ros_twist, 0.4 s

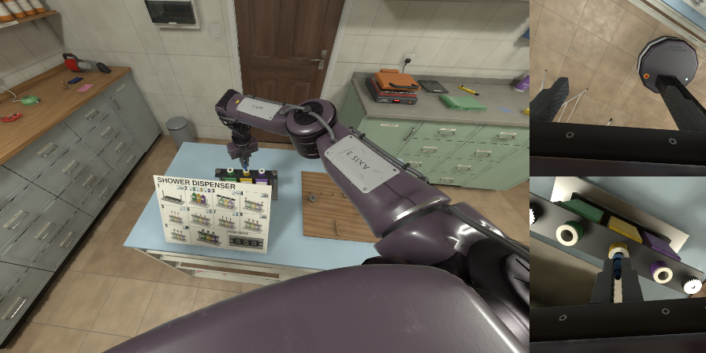R 637 -92 190, 0 0 -100, 18 -98 0, 8. L 326 485 457, 0 0 -100, 0 -100 0, 110. Base. Head -17 52. Camera 128 -20 755, 59 -19 -79, -30 -95 0

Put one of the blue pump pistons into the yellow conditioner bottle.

right_twist: {linear: {x: -0.007, y: -0.004, z: -0.016}, angular: {x: 0.00, y: 0.00, z: 0.00}}
right_gripper: {position: 0.000}
left_twist: {linear: {x: 0.000, y: -0.001, z: 0.000}, angular: {x: 0.00, y: 0.00, z: 0.00}}
left_gripper: {position: 0.110}
cmd_vel: {linear: {x: 0.000, y: 0.000}, angular: {z: 0.000}}
head: {pan: 0.00, tilt: 0.00}
